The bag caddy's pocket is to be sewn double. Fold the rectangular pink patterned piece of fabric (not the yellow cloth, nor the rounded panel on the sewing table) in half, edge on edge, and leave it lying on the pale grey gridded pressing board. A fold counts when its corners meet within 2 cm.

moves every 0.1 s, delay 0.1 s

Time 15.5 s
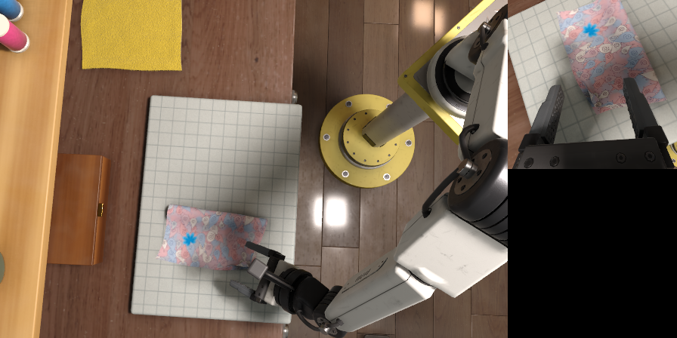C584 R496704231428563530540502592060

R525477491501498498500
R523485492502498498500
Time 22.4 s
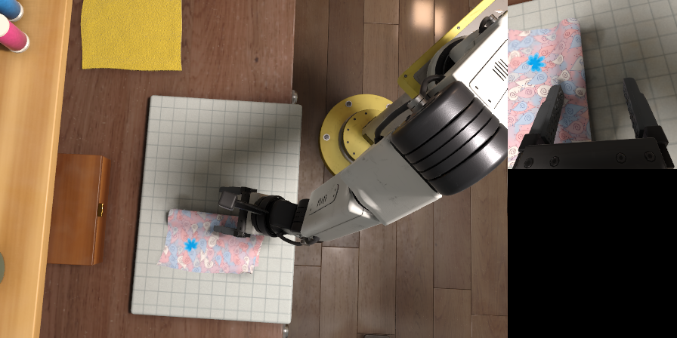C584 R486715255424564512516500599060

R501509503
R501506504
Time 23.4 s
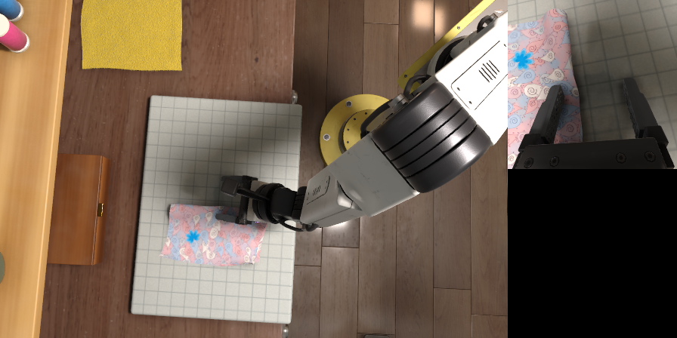C584 R486719261424564512516500599060

R502493499
R506487498
R520488494
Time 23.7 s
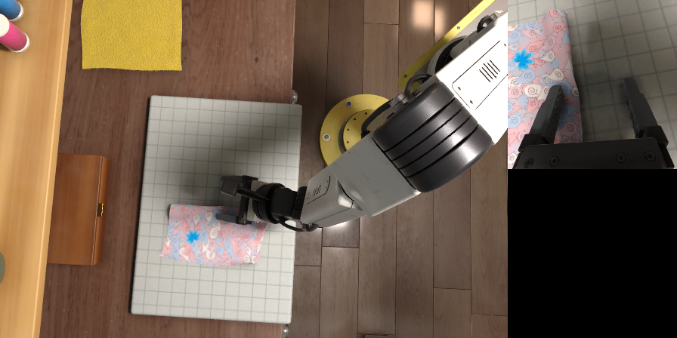C584 R487718261424564512516500599060

R533494490
R532502491
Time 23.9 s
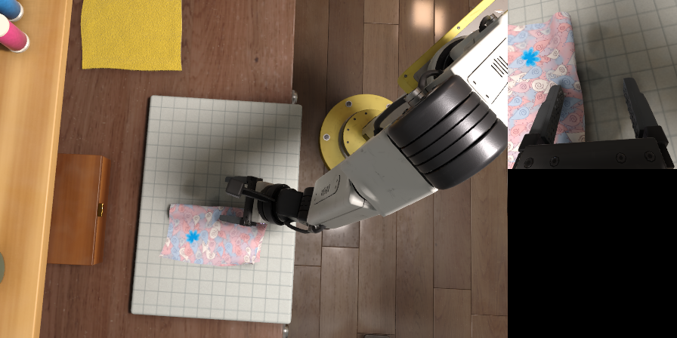C584 R490715259424564512516500599060

R524509495
R514511499
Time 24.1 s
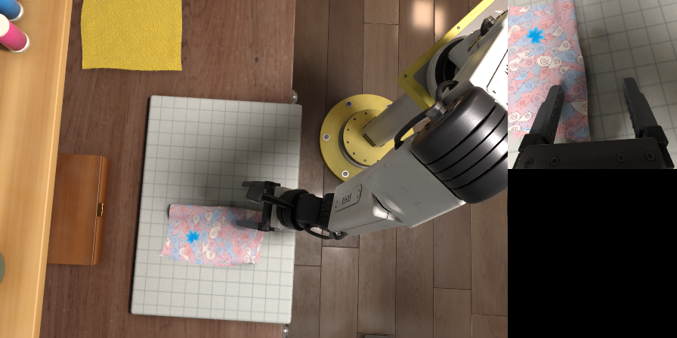C584 R499716257424564512516500599060

R507509503
R503505505
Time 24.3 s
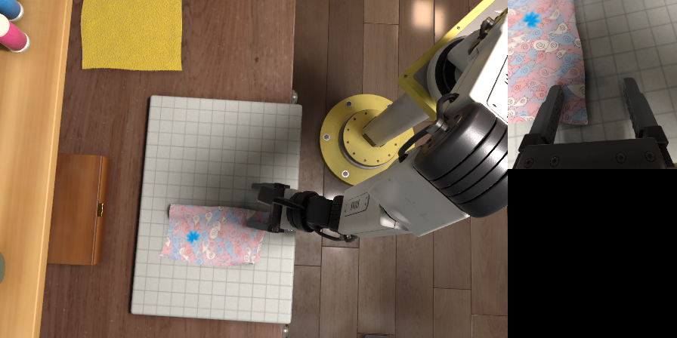C584 R501718257424564512516500599060

R501502507
R500501507
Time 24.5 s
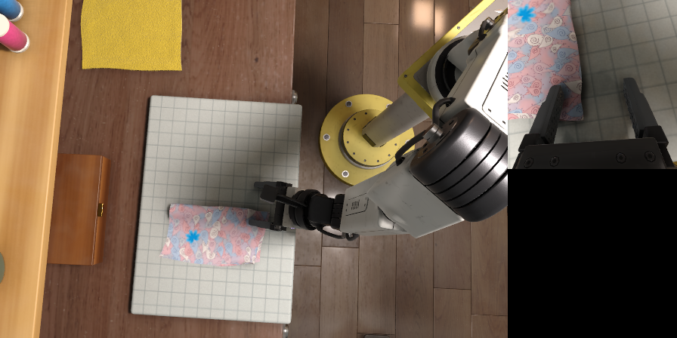C584 R502719258424564512516500599060

R500500506
hold
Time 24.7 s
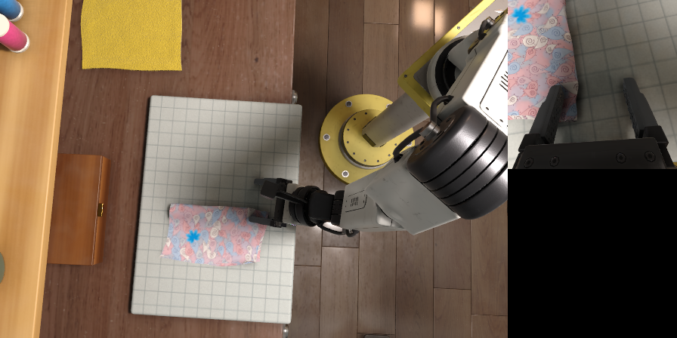C584 R502719260424564512516500599060

hold
hold
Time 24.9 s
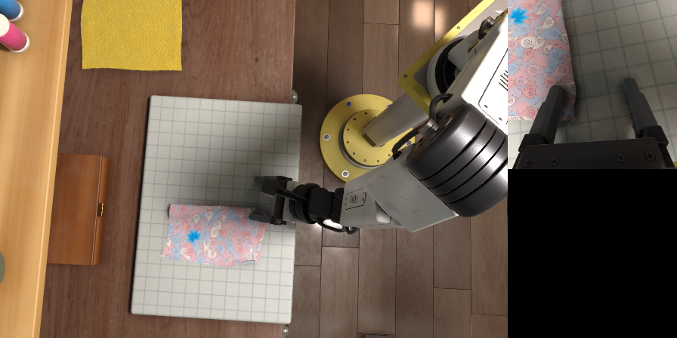C584 R502719260424564512516500599060

R501500502
R501498503
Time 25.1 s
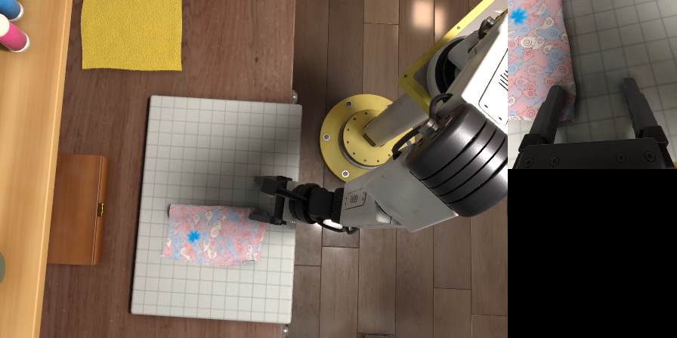C584 R502719260424564512516500599060

R502489502
R503479499
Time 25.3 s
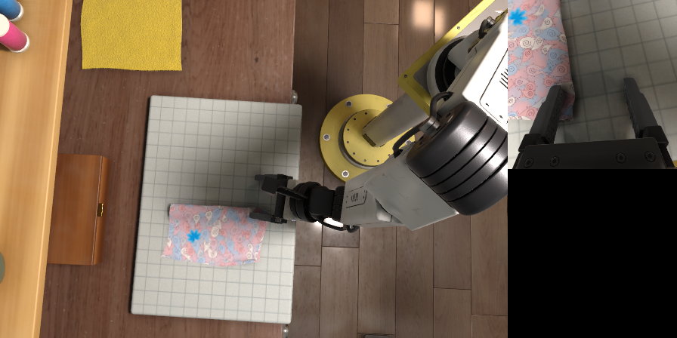C584 R502718261424564512516500599060

R503473495501501501500
R503470490502502502500
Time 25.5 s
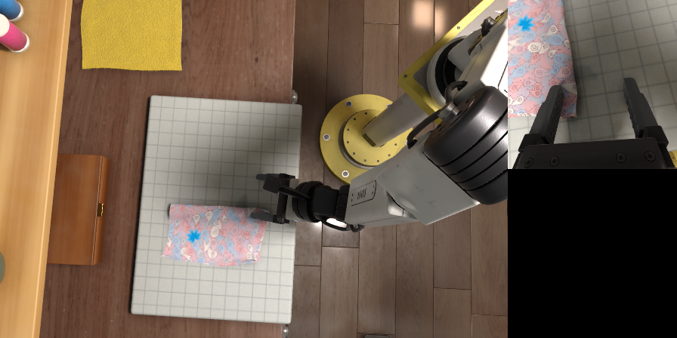C584 R503713261424564512516500599060

R506467478
R508465466501501501500
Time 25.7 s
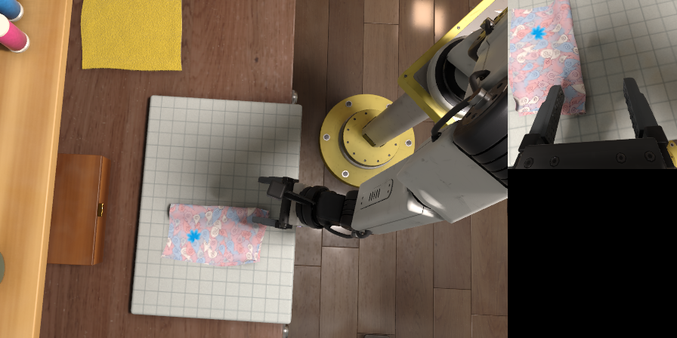C584 R504706258423563514517499598060

R511471456500500500500
R512479451499499499500
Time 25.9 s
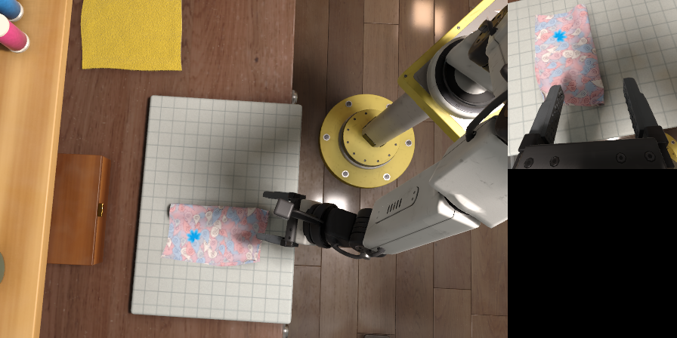C584 R506699250423562515518498598060

R510487456499498498500
R508493465498498498500
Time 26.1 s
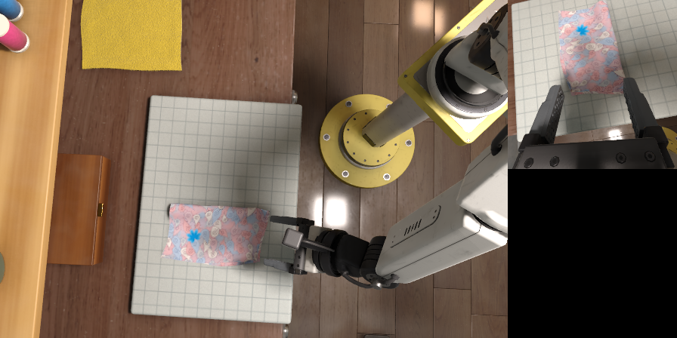C584 R509694237424563513516499599060

R505497480
hold
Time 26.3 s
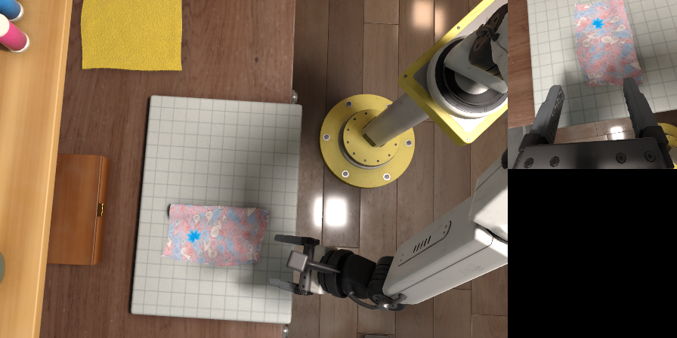C584 R510694232424564512515500599060

hold
hold
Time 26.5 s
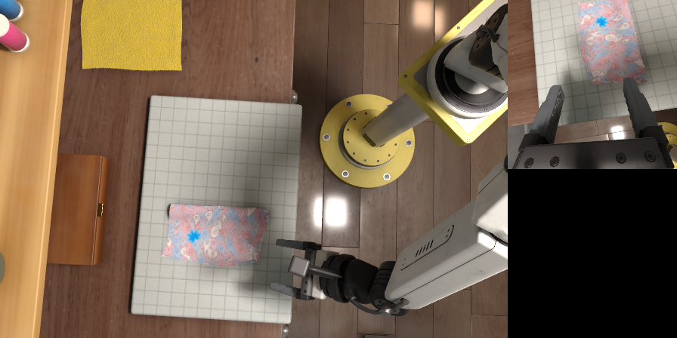C584 R510694232424564512515500599060

hold
R490512495500501501500
R480525489499501501500
